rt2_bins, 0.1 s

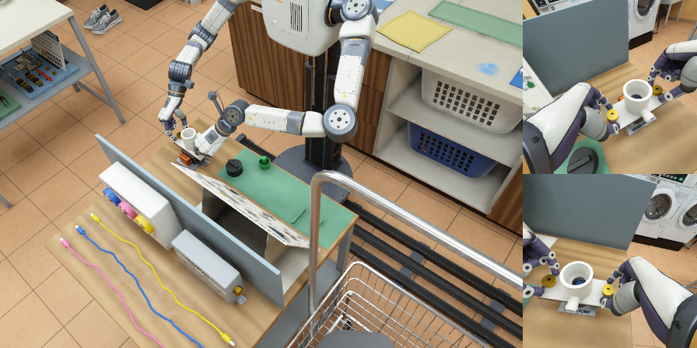R 561 -173 79, 9 41 -91, 98 -21 1, 17, tips 15 25 124, 15 69 126, 7 44 67, -10 41 59, -22 40 54. L 559 -48 82, -7 -42 -91, -99 15 1, 17, tips 15 -25 124, 15 -69 125, 6 -45 62, -10 -43 56, -22 -42 51. Base. Camera 1075 786 1146, -41 -45 -79, -65 75 -8

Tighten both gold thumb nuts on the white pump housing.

0 128 129 128 128 128 163 208 128 128 128 128 128 128 128 128 130 128 128 128 128 128 128 128 128 128 129 127 162 209 128 128 128 128 128 128 128 128 129 128 128 129 128 128 128 128 128 128
